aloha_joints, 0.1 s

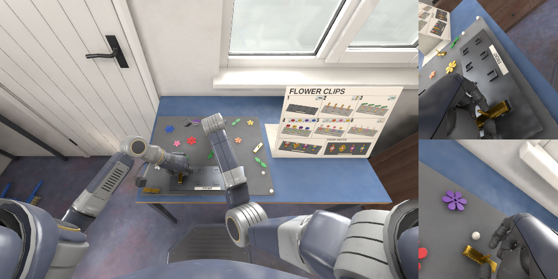R joints -49 30 31 74 -33 -68 29, 557 -17 23, 0 0 -100, 99 -16 0, 13, tips 17 27 106, 17 67 107, 6 44 74, -10 40 66, -22 39 60. L joints 74 32 -96 101 67 -78 -64, 358 113 16, 0 -3 -100, -3 100 -3, 3, tips 18 -34 106, 18 -58 107, 6 -45 62, -10 -43 56, -22 -42 51. Torso joints 564. Base. Head 0 56. Camera 104 1 653, 56 0 -83, 0 -100 0
[1.297, 0.566, -1.667, 1.757, 1.163, -1.360, -1.122, 0.03, 0.018, -0.034, 0.106, 0.018, -0.058, 0.107, 0.006, -0.045, 0.062, -0.010, -0.043, 0.056, -0.022, -0.042, 0.051, -0.848, 0.528, 0.543, 1.298, -0.570, -1.180, 0.505, 0.13, 0.017, 0.027, 0.106, 0.017, 0.067, 0.107, 0.006, 0.044, 0.074, -0.010, 0.040, 0.066, -0.022, 0.039, 0.060, 0.564, 0.000, 0.000, 0.000, 0.001, 0.979]

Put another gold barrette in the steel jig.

[1.312, 0.560, -1.682, 1.757, 1.158, -1.356, -1.128, 0.00, 0.018, -0.037, 0.104, 0.019, -0.054, 0.105, 0.006, -0.045, 0.062, -0.011, -0.043, 0.055, -0.021, -0.042, 0.051, -0.846, 0.517, 0.542, 1.269, -0.571, -1.146, 0.526, 0.13, 0.017, 0.027, 0.106, 0.017, 0.067, 0.107, 0.007, 0.044, 0.073, -0.010, 0.040, 0.066, -0.021, 0.039, 0.060, 0.564, 0.000, 0.000, 0.000, 0.002, 0.978]
